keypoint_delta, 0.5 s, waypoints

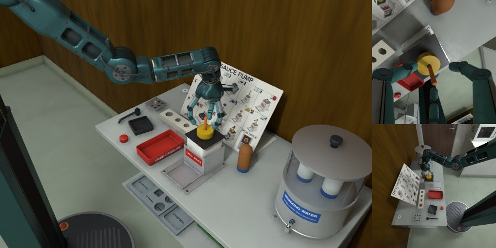R 75 694 887, -9 97 -25, -33 -26 -91, 71, tips 0 -46 152, 37 21 152, -37 22 153. Base. Camera 907, 0 62 78, 100 -1 0

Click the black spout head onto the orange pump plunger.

R500450500498499496502501504t500502500i500500500m500500500 B500500500
